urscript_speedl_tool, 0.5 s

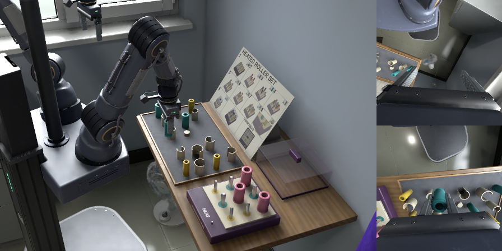R -54 1024 1342, 0 100 1, -35 0 94, 30. L -369 791 1654, 0 100 0, -62 0 78, 110. Base. Camera 1161, 1 60 80, 100 -2 0

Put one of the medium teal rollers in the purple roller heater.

speedl(in_tool([-0.105, -0.194, -0.045, 0.00, 0.00, 0.00]), a=5) # right
rq_move(209) # right
speedl(in_tool([0.000, -0.001, 0.000, 0.00, 0.00, 0.00]), a=5) # left
rq_move(0) # left
set_base([0.000, 0.000, 0.000])
